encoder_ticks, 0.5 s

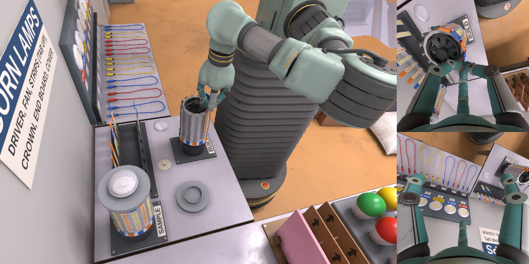R joints 128 4 -102 54 -103 133 92, 522 -22 1239, 0 0 -100, 0 100 0, 142, tips 0 -82 147, 71 41 147, -71 41 147. L joints 128 72 -117 134 -110 104 -135, 340 328 1002, 4 -4 -100, -94 -33 -2, 0, tips 0 7 145, 8 -5 146, -6 -2 145. Torso joints 341. Base. Camera 450 822 1449, -11 -66 -75, -99 9 7
3506,2096,890,2666,874,3564,3094,142,0,-82,147,71,41,147,-71,41,147,3500,2870,714,3570,799,3232,514,0,0,7,145,8,-5,146,-6,-2,145,341,0,0,2048

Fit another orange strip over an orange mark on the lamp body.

3506,2095,890,2665,874,3564,3093,142,0,-82,147,71,41,147,-71,41,147,3483,2874,709,3575,788,3216,523,0,0,10,145,9,-6,146,-7,-3,145,341,0,0,2048
